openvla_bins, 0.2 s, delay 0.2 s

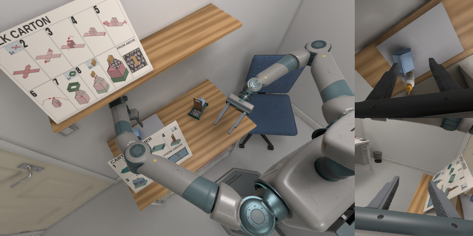R 227 45 850, -60 80 -4, -75 -54 38, 70. L -268 54 1092, 14 47 87, 98 -21 -4, 72. Base. Camera 1100, -11 -47 -88

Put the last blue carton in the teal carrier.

128 128 128 128 128 128 140 127 130 129 128 128 127 143 128 128 128
